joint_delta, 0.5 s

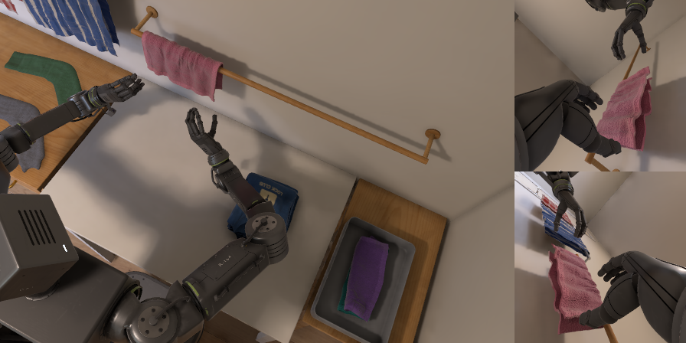R joints 79 26 -119 78 -98 -66 111, 620 3 1040, 88 39 27, -47 72 51, 61, tips 12 3 105, 18 76 105, 3 76 105, -11 76 102, -23 77 91. L joints 45 48 -56 67 -160 -63 158, 629 235 1045, 88 -39 27, 47 72 -50, 61, tips 12 -3 105, 18 -76 105, 3 -76 105, -11 -77 102, -23 -77 91. Torso joints 730. Base. Camera 94 -347 1999, 41 12 -90, 44 -90 8

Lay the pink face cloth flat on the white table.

R486434499359490490582499t500501500m500500500r500500500l500501499 L594433397355540445505501t500500500i500500500m500501500r500501500l500500500 B500500500
